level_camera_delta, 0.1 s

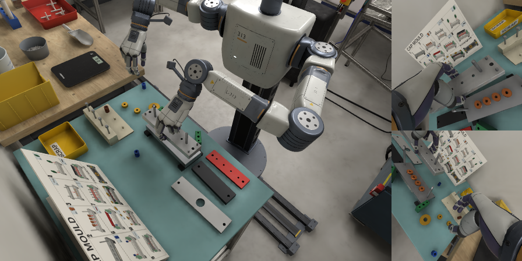R -186 647 790, -1 100 0, -38 0 -92, 40, tips 15 19 124, 24 74 126, 6 75 125, -10 40 66, -21 39 59. L -53 682 523, 0 100 0, 70 0 71, 50, tips 15 -15 124, 24 -80 125, 7 -80 125, -10 -42 56, -22 -42 51. Base. Camera 1709, 4 79 61, 100 -5 0

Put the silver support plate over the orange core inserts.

R501499500500500500499t500500500m500501500r500500500l501500500 L499497541500503500485t503471493i499515498m499514497r500500500l500500500 B500500500
